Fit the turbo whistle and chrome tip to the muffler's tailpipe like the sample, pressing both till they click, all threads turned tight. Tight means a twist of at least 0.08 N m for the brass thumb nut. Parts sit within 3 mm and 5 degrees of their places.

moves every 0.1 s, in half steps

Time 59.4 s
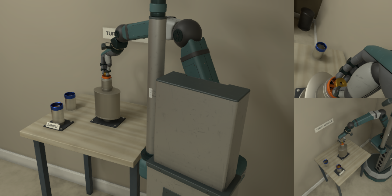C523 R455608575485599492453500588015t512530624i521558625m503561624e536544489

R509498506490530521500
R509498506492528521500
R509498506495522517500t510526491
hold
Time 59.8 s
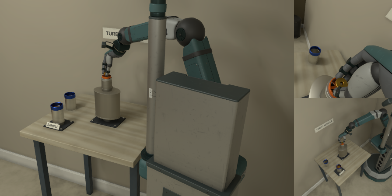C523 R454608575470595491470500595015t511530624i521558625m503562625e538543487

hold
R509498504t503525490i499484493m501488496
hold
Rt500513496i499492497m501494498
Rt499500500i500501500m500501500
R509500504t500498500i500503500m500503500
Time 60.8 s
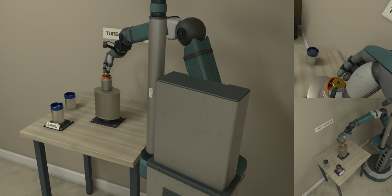C523 R456608577469595491472500596036t518521624i521571625m503572625e539543487

R498490498501494496500t497473499i500527500m501527500
R498482498502488490500t499487500i500513500m501515500
R498472500505482487500
R496468499507478483500
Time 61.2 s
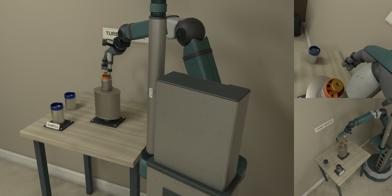C523 R455605576476597491464500593088t515495624i521598625m504598625e538543488

R496462499510474481500
R498460500510472481500t500501500
R498462500510472481500
R496466497509472483500
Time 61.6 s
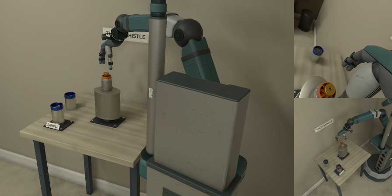C523 R455597576491599494447500585087t515496624i521598625m504598625e536544489

R496470497509476485500
R498476498508482489500
R500484500505488493500
R500492500505492497500
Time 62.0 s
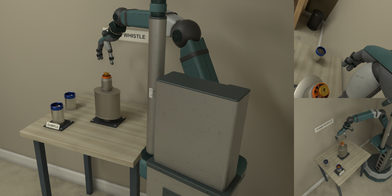C523 R455592576499600499435500576086t515496624i521598625m504598625e535545490

hold
hold
hold
B498500496
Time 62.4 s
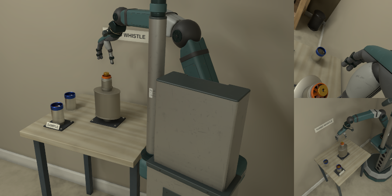C523 R455592576500600500434500575086t515496624i521598625m504598625e535545490

B494500490
R500498498 B489500481
B485500473
B481501466
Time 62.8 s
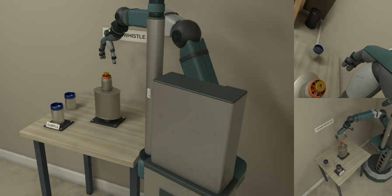C523 R459591577500600500438500578086t515496624i521598625m504598625e535545487

R502500500 B477501459
R502500500 B472501453
B469501447
B465502440
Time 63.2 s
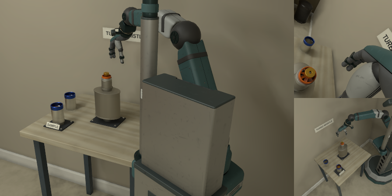C523 R470592580500600500449500586086t515496624i521598625m504598625e533545481

R502500502 B462502433
B460503430
B457503426
R502500500 B455503422
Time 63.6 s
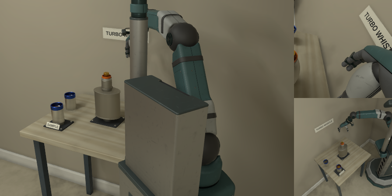C523 R488592583500600500468500595086t515496624i521598625m504598625e529545472

B453504420
B452504416
B451504415
B450504415
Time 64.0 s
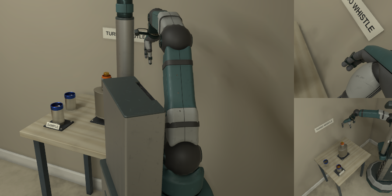C523 R509592580500600500492500600086t515496624i521598625m504598625e522545463

B450504414
B450504415
R502500498 B451504415
B452504417
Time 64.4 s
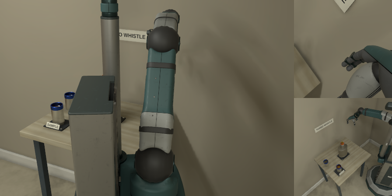C523 R529592571500600500517500599086t515496624i521598625m504598625e512545455

B454504419
B456504424
B457504428
R500500500 B460503433
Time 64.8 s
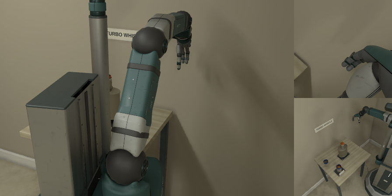C523 R545592560500600500539500592086t515496624i521598625m504598625e502545450

B463503438
R502500500 B466503442
R502500500 B469503448
B473502456
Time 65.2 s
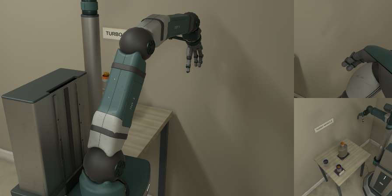C523 R555591549500600500555500584086t515496624i521598625m504598625e494545448

R500500500 B478502463
R500500500 B482502469
B486502476
B490501484
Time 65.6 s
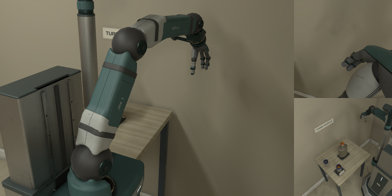C523 R559591542500600500563500578086t515496624i521598625m504598625e489545448

R498500502 B494501491
B497501499
B496501509
B491501522
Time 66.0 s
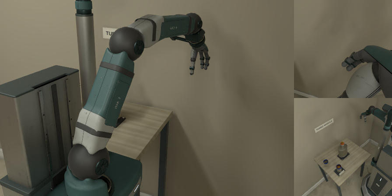C523 R558592543500600500563500578086t515496624i521598625m504598625e487545449

B484501538
R496498501 B478500554
B474499568
R498500502 B470499579
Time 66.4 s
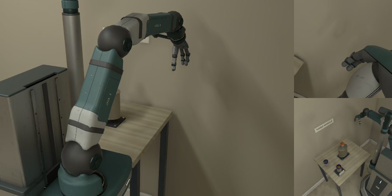C523 R535591558500600500553500585086t515496624i521598625m504598625e476545457

R498500502 B468498585
B467497590
B466497591
B467497586
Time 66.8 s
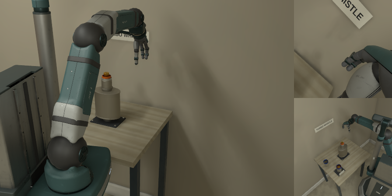C523 R490592580500600500533500594086t515496624i521598625m504598625e456545467

B469497581
B472497574
B476498562
B480498549
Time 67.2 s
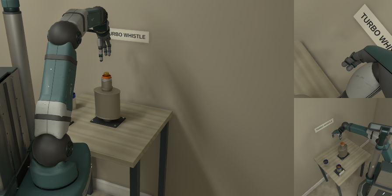C523 R448592590500600500513500599086t515496624i521598625m504598625e436545473

R504500499 B486498535
B492499519
R504500499
hold
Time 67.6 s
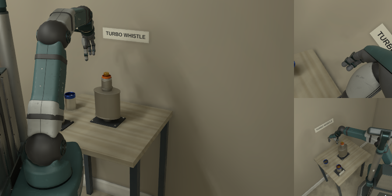C523 R434592591500600500507500600086t515496624i521598625m504598625e429545474

hold
hold
hold
hold
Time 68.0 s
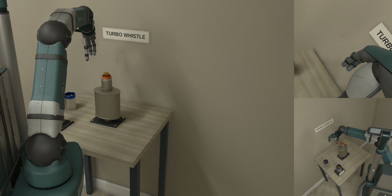C523 R434592591500600500507500600086t515496624i521598625m504598625e430545473

hold
hold
R491510504500498500500
R480524510500496500500
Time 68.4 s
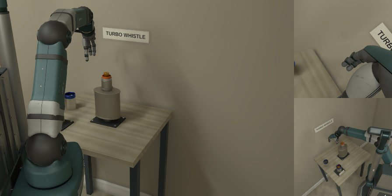C523 R433593592500600500506500600086t515496624i521598625m504598625e429545474

R466542520500494500500
R456556526500492500500
R447566531500490500500
R441574532500490500500
